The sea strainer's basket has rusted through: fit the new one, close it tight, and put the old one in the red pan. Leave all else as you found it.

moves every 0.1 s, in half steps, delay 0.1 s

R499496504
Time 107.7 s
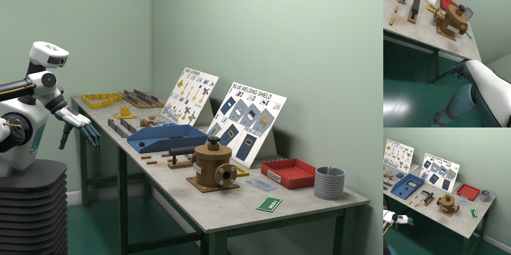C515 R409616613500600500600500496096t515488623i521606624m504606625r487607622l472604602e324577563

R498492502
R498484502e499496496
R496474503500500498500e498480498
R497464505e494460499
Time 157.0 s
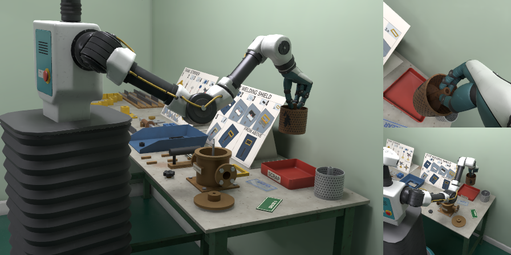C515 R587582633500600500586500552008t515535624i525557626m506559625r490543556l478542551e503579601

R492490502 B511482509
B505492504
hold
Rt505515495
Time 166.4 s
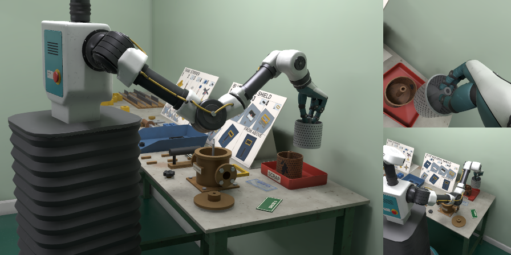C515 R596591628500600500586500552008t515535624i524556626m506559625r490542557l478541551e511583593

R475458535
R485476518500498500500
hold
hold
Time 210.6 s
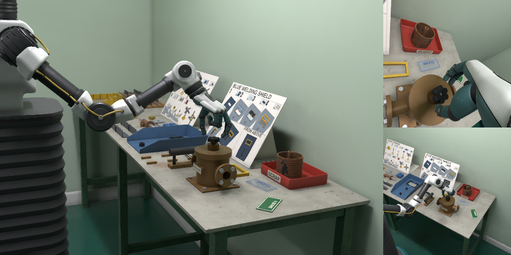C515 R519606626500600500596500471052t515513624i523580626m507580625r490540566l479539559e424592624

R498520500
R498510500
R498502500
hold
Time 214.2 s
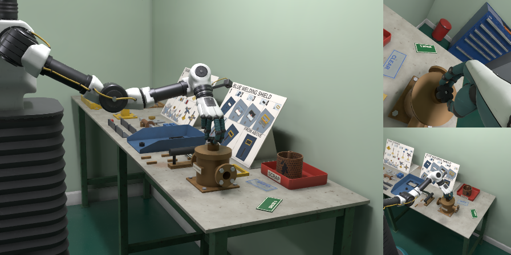C515 R519610626500600499535499406023t496531620i528566625m508571626r491540557l478540552e431579639

Rt514481504i497521499m499515500r499499504l501499505
Rt512489503i496512500m499505500r499500506
R499498502t507498501i497502500r500500504l500500503
Rt504501500i498496501m500496500r500501503l500500502
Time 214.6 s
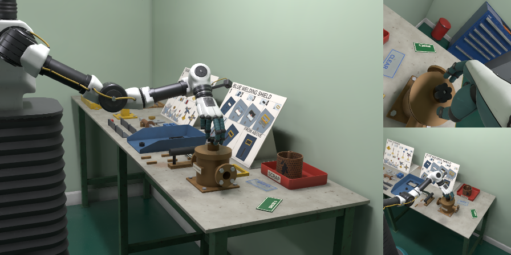C515 R518610626500600499534500406061t510511624i525586625m506586625r490540562l479539556e431578639

R497484503r500500502l500500502
R496460501
R492436500503500493500t501500500r500500501
R481420498505500486500
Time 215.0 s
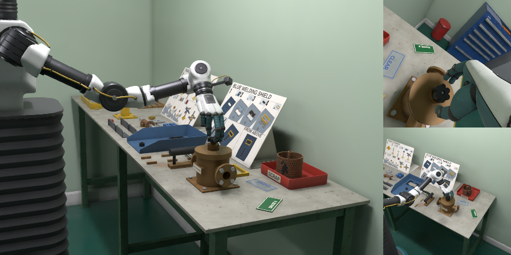C515 R518608626500600500534500406056t514512624i524582626m506582625r490540566l478539559e432578639

R467424500509500477500
R456438498511500469500
R452458497512500464500
R450468496514500462500
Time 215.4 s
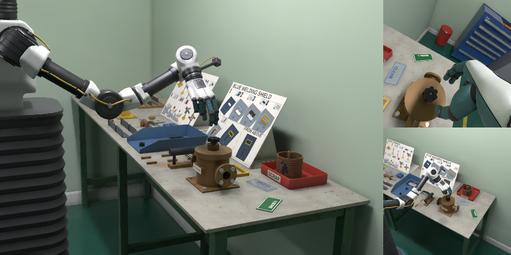C515 R513593626517598506534500406056t515512624i524582626m506582625r490540566l478539559e428584637

R450470497514500462500
R450470497514500462500
R449472500514500462500
R451472499514500462500
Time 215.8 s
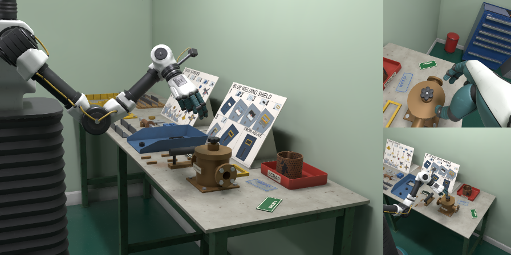C515 R505588625539591514534500406056t515512624i524582626m506582625r490540566l478539559e418597632

R450474497514500462500
R452474497514500464500
R458478498513500468500
R467480500509500475500
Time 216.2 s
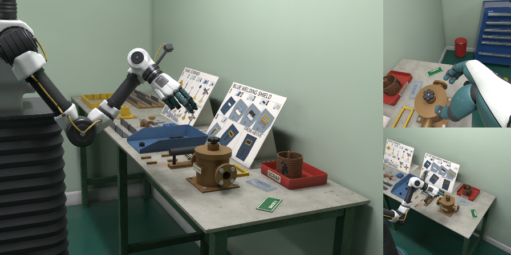C515 R496582625563574523534500406056t515512624i524582626m506582625r490540566l478539559e406606629

R480486501505500485500
R490492502502500491500
hold
hold
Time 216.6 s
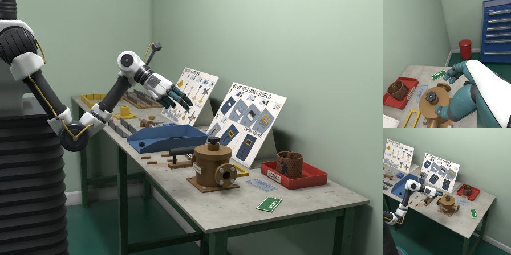C515 R493580625570567525534500406056t515512624i524582626m506582625r490540566l478539559e400610627

hold
hold
hold
hold
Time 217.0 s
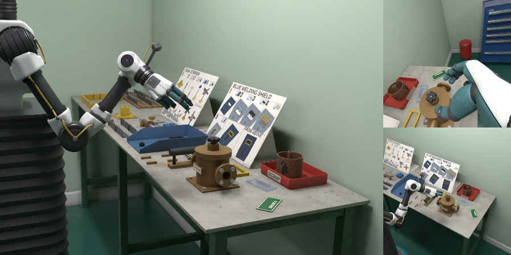C515 R493580625570567525534500406056t515512624i524582626m506582625r490540566l478539559e400610627

hold
hold
hold
hold
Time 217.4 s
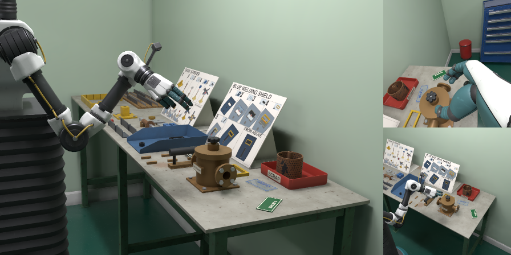C515 R493580625570567525534500406056t515512624i524582626m506582625r490540566l478539559e400610627

done
